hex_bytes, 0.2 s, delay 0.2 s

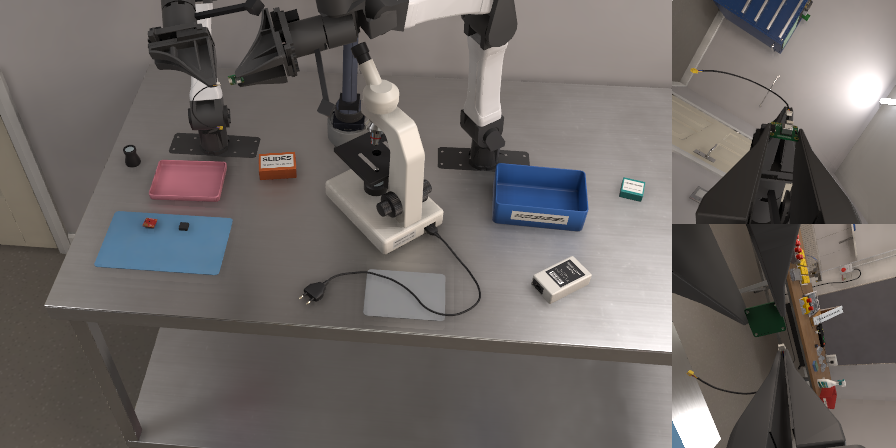R -214 766 1018, 14 34 -93, -9 -93 -36, 3. L -163 766 1022, -97 15 -21, -6 -93 -35, 24. Camera 1176, -1 74 67, 100 2 0

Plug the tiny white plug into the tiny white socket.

81F8127F67E68247E1FB0800800800800800800D03
